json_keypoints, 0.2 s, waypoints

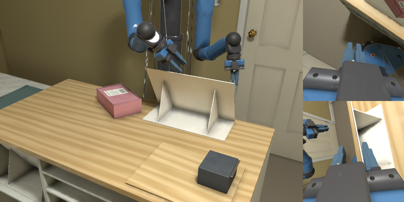R 572 120 301, -17 68 -71, 81 -31 -49, 41. L 366 391 153, 22 14 -97, 1 -99 -14, 8. Base. Camera 1829 190 737, -89 -14 -44, -16 99 0
{"right": {"points": [592.2, 37.7, 386.5, 547.6, 129.0, 315.9, 596.8, 110.1, 286.2]}, "left": {"points": [340.1, 374.7, 269.5, 366.2, 377.3, 151.6, 365.9, 404.6, 155.3]}, "base": [0.0, 0.0, 0.000]}

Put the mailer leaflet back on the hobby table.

{"right": {"points": [554.0, 28.1, 408.9, 494.8, 126.9, 348.9, 576.0, 95.9, 300.3]}, "left": {"points": [338.8, 375.2, 270.6, 366.0, 346.3, 148.9, 363.9, 434.7, 160.1]}, "base": [0.0, -0.2, 0.000]}
